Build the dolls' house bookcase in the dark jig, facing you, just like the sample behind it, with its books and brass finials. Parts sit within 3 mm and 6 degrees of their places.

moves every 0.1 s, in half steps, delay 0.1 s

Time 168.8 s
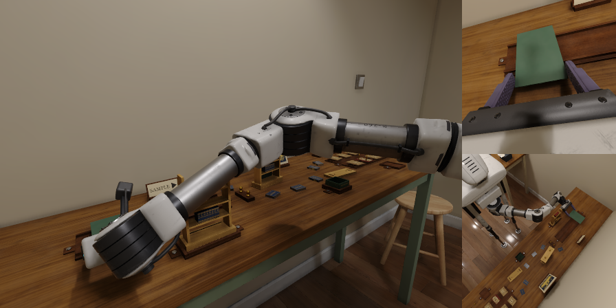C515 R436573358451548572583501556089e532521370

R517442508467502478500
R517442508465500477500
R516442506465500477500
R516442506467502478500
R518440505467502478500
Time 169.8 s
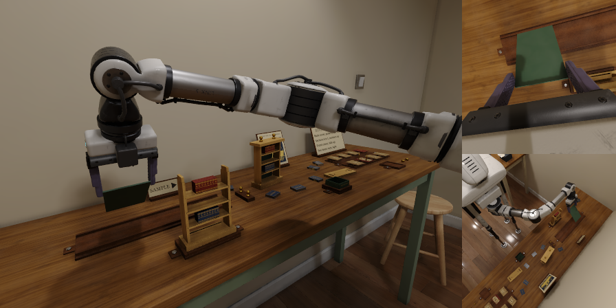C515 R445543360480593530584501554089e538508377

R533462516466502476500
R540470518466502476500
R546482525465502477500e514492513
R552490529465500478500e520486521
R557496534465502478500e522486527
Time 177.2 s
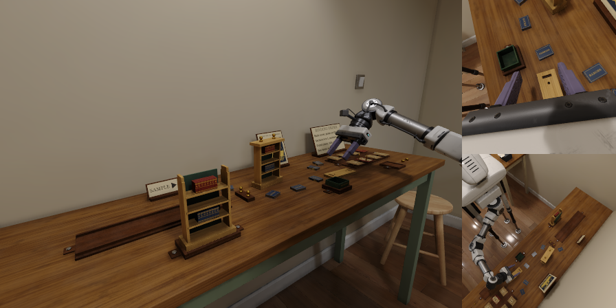C515 R599561458433569472461500592064e667549393

R527548515498492507500e494490510
R507536504
R502516501
hold
R500500500
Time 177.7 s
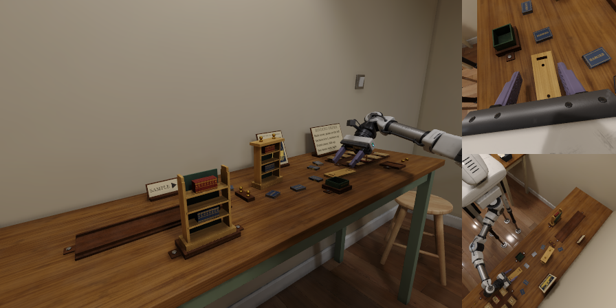C515 R606569462431563465455500589064e666547395

hold
hold
R495524504
R489546507502498499500
R489552507
R495540505
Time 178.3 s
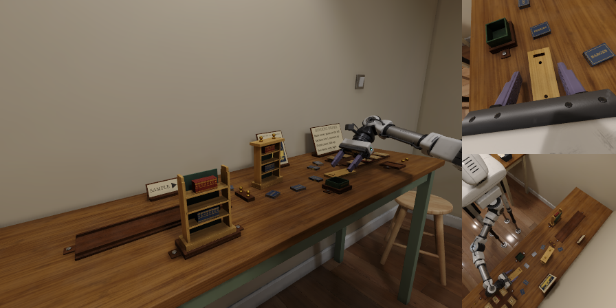C515 R605575463432564465454499589064e665549396

R499522502
R500508500
hold
R500500500499500498460
R500500500499500498460
R500500500500500500460
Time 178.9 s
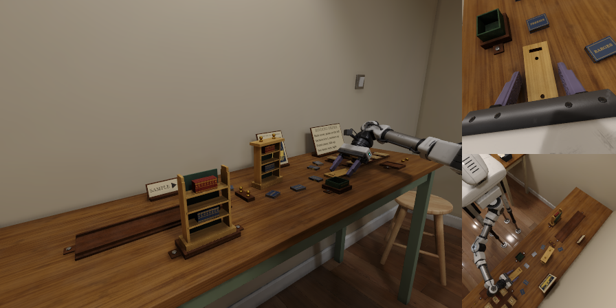C515 R605579463432564465454499589064e664551396

hold
R500500500500500500460
R500500500500500500490
R500500500500500500490
R500500500500500500490
hold
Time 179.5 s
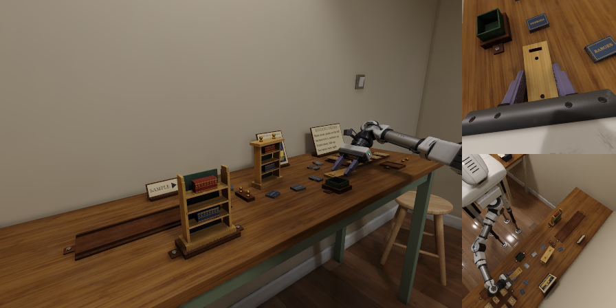C515 R605579463432564465454499589046e664551396

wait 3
R500486500
R495472497
R470460481
R441458460
R418458444498498501500
R410458437499498502500
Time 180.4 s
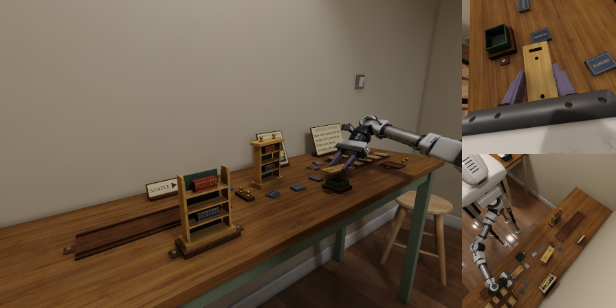C515 R599572459432565465454499589046e666550395

R406460437
R405460435501498502500
R403462435
R403462435
R403464435498498501500
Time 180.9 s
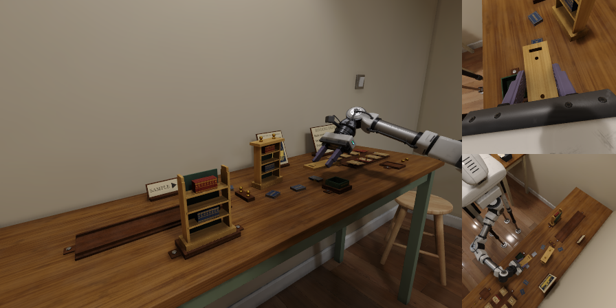C515 R576562443433564464452499588046e666551394

R405464435e479486520
R405464435500496500500e475482523
R405462435e470478527
R403462435501498502500e461478531
R403464435499498502500e457474532
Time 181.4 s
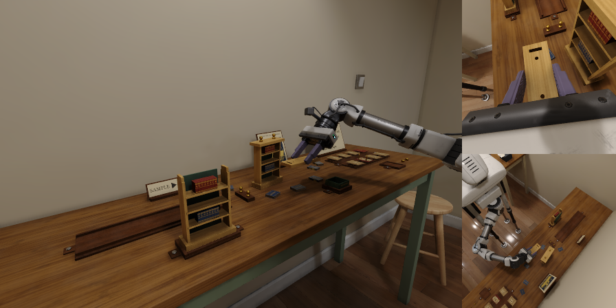C515 R552553427434565462450500587046e660547400

R405464435e451470534
R405464435e447472533
R405464435500498500500e439470533
R403464435e430466534
R405464435e428456532
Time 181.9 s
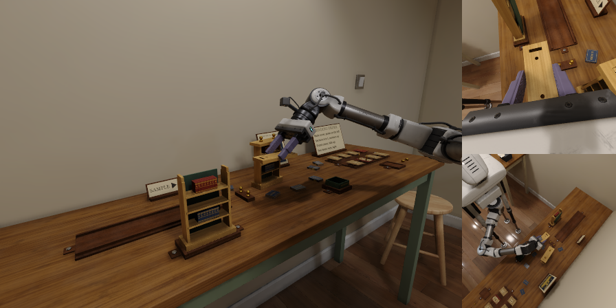C515 R528544410434564461449500586046e647540408

R406466437501498502500
R405464435
R403462435
R405464435500498500500
R408472438
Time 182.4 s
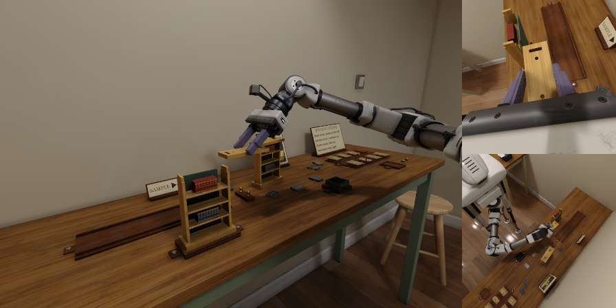C515 R504535394434564460448500585046e627529415

R426492450
R449510464
R475514484
R490506494
hold
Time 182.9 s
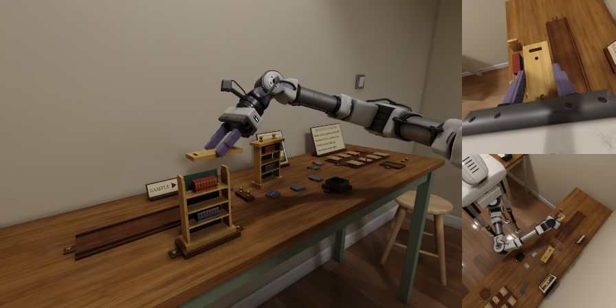C515 R488533383435564459447500585046e611523417

hold
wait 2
R496502476499500502500
R489504451
R483504432499500502500
R483504430499500502500
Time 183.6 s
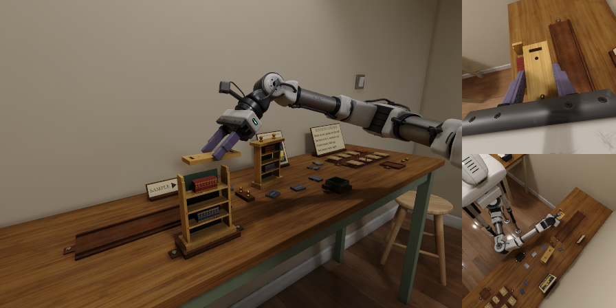C515 R486534377434563459447500585046e611523417

R484504434499498504500
R487504444
R492506463499500502500
R498506484
R500508500
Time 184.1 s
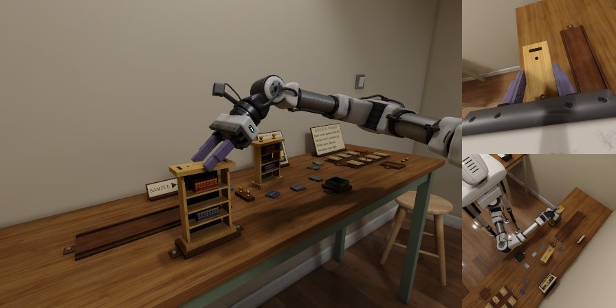C515 R483536363433561458447499585046e606520416

R501506502
R500506500
R500502500
hold
hold
hold
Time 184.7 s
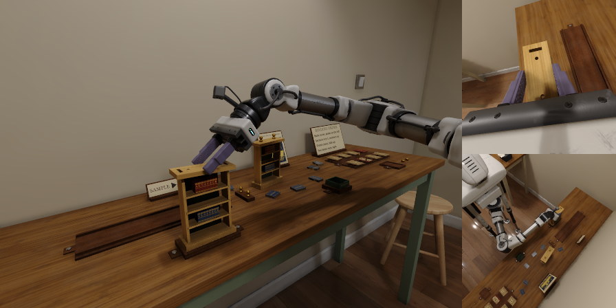C515 R483537363433561458447499585046e606521416

R502500501
R502502501501500498500
R500504500503500495500
R498504499505500495500
R499504498503500495500
R500502500
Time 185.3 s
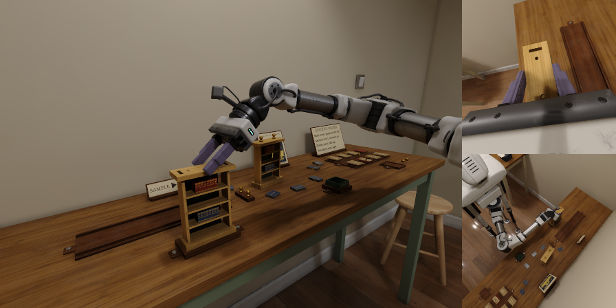C515 R483537363434564460447499585046e605519416

hold
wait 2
R500504500
R500508500
R500508500
R500506500500500500515
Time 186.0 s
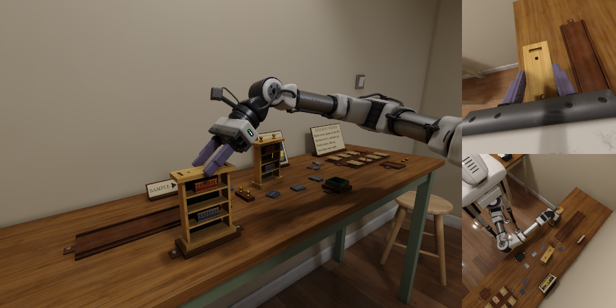C515 R483538363435564459447500585046e605519416

hold
hold
hold
hold
hold
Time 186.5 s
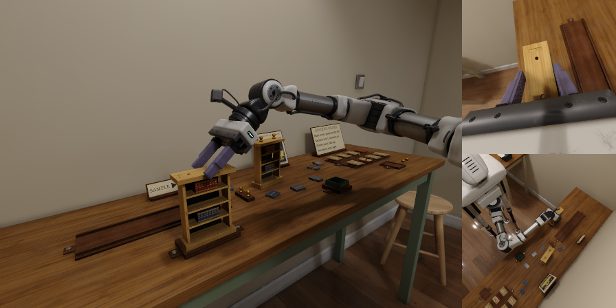C515 R483539364435564459447500585058e605519416

hold
hold
R500476500
R503456503500502500500
R517450522500514500500
R533466545500526500466
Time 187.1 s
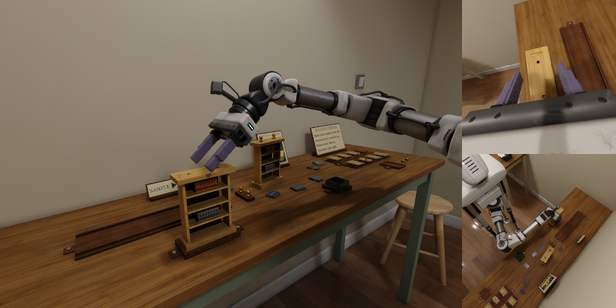C515 R483534364434564460448500585061e605517416

R545486560500536500500
R550504561500538500500
R547522560500538500500
R547534560500538500500
R547544558500538500500
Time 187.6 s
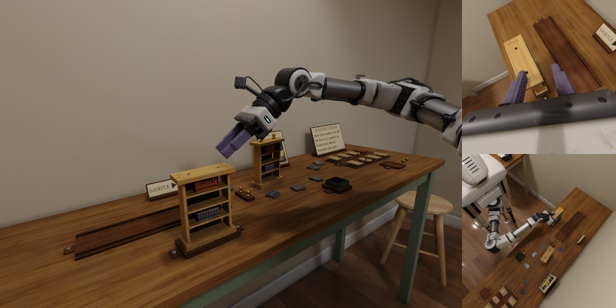C515 R494533378425564482476500597037e622509414

R547550558500538500500
R547554558500538500500
R547554560500538500500
R549552559500538500500
R549552557500538500500
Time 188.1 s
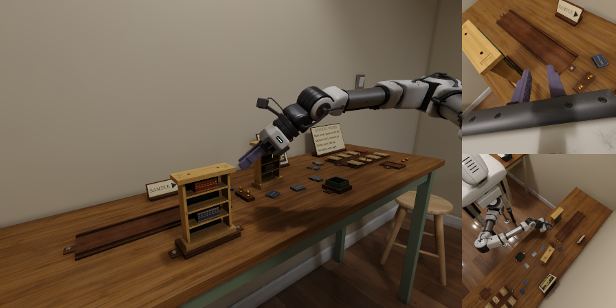C515 R506546393423564507509500600027e638506409

R549554557500540500500
R549554557500538500500e529534494
R546558554499536498500e524538498
R540560547499530498500e518544499
R527562530500522500500e507548502
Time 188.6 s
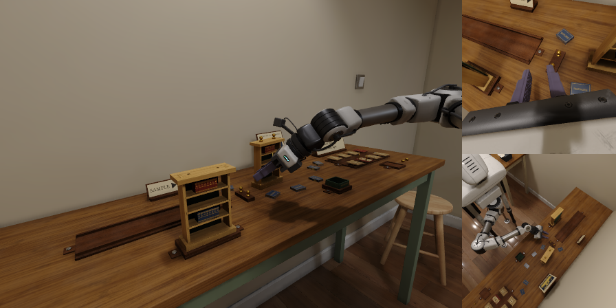C515 R518560407430564531540500592027e647513407

R514558515
R505536503502504499500
R501514502
hold
hold
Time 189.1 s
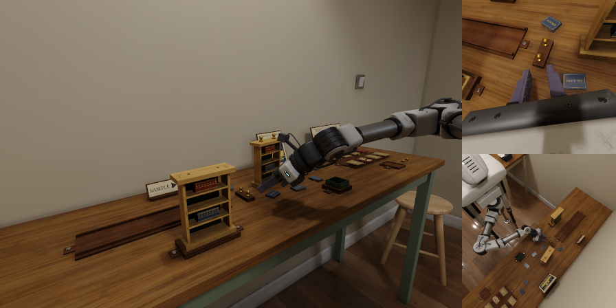C515 R521569410432564537547499588027e648522408

hold
R480510512
R461518523
R452524530
R459524526
R470524519
